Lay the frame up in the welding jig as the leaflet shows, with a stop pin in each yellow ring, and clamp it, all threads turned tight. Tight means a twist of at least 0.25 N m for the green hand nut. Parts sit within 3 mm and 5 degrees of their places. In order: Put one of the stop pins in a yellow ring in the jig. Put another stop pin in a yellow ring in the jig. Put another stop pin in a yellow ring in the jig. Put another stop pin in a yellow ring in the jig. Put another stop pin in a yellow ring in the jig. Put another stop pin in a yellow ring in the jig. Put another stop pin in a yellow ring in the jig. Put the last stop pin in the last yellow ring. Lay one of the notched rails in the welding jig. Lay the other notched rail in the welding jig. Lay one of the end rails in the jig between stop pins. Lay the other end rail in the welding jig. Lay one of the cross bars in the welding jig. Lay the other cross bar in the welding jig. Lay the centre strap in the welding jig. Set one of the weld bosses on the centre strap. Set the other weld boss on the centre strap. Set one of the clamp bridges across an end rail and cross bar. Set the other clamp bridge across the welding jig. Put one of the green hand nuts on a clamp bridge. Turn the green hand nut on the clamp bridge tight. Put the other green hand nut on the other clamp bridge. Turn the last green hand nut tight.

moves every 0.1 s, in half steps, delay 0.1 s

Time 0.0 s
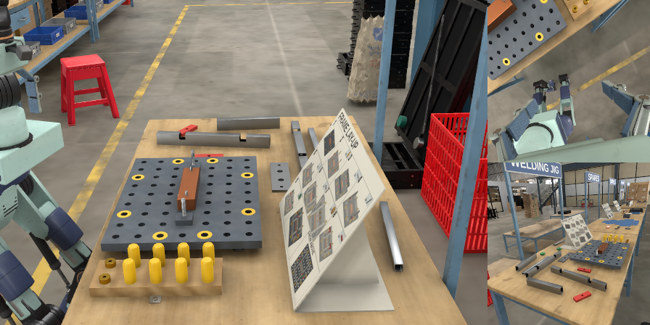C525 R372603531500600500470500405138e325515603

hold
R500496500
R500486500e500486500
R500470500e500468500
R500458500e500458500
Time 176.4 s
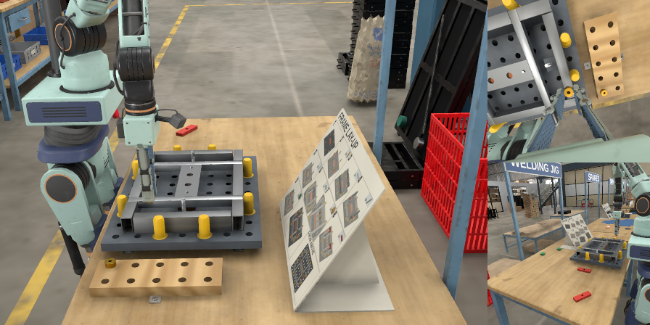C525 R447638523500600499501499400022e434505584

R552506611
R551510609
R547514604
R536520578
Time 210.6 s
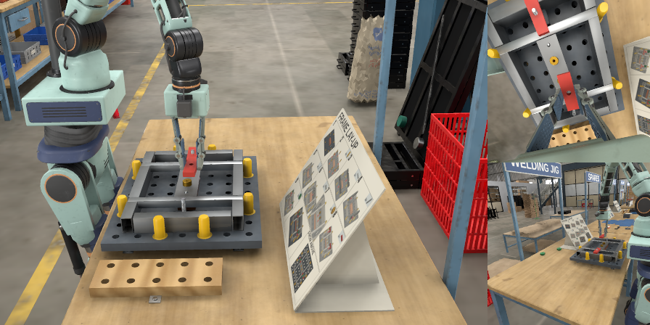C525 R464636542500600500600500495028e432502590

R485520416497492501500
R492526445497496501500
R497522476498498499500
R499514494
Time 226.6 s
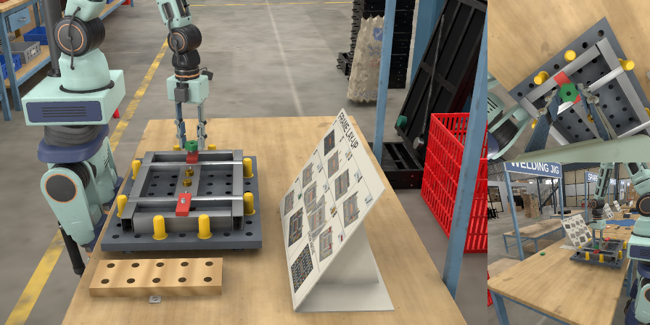C525 R462643596501600499584499445042e429493616

R502502501500620500500
R502502501500618500500
R502502501502618501500
R500502500502616501500
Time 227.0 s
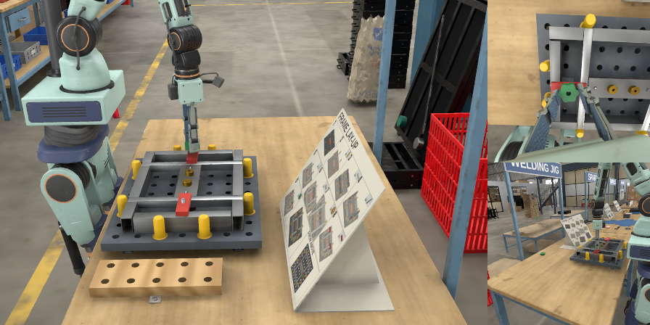C525 R462643596500600499508499400042e432494623

R501504498500616500500e518510537
R501504498501620498500
R501504498500620500500
R501504498500618500500e516516543
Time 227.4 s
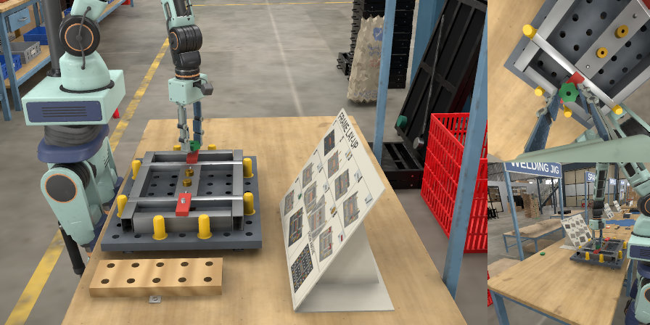C525 R462643596500600500427500431042e435497631

R501504498500620500500
R499504497500620500500
R499504497500618500500
R498504499499618502500e521526551
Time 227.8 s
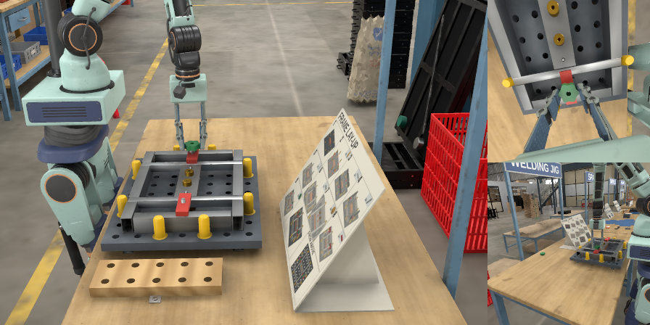C525 R462643596500600500400500503042e437499638

R498504499499620502500
R498504499499620502500
R498504499499616502500e522536549
R498504499501614503500
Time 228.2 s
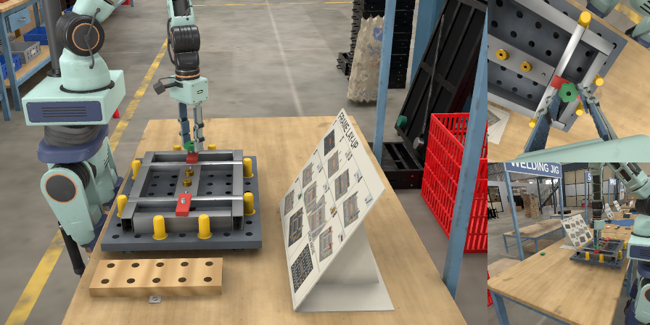C525 R462643596501600500449501586042e442506650

R498504499502604501500
R498504499500566500500
R497504501502522501510
R497504501502460501500e500496490
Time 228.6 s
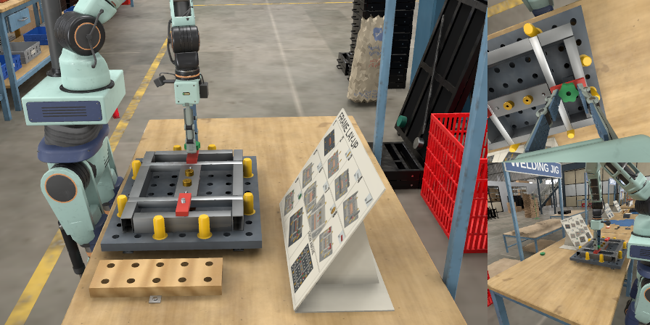C525 R462643596501600499508501600042e444510655

R497504501500408500500
R498500499500384500500
R498498499500382500500
R500500500500382500500
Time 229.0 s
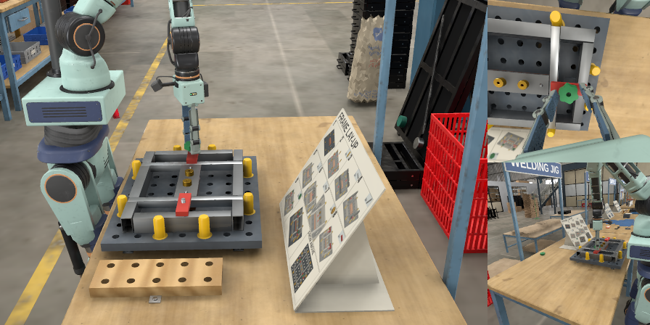C525 R462643596500600500445500583052e441505647

R500500500500382500500
R500500500500382500500e486478461
R500500500500382500500
R500500500500382500500
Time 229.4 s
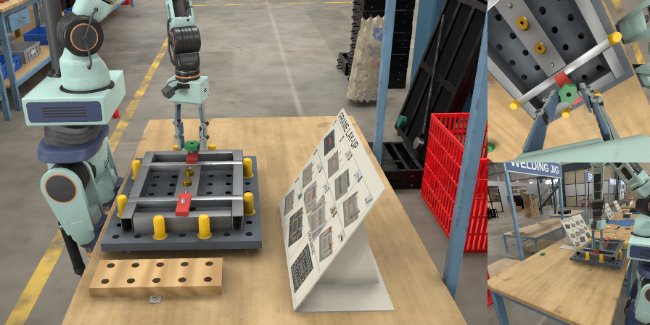C525 R462643596500600500400500510052e438500638

R500498500500380500500
R500498500500382500500
R500500500500382500500
R500500500500384500500
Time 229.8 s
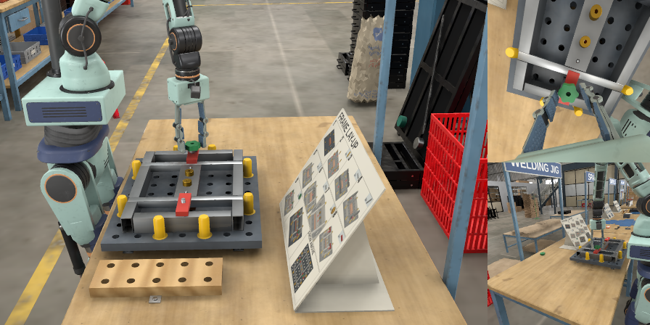C525 R462643596500600499423500436052e435497631

R500500500500384500500e488490468
R500500500500382500500
R500500500500384500500
R500500500500382500500
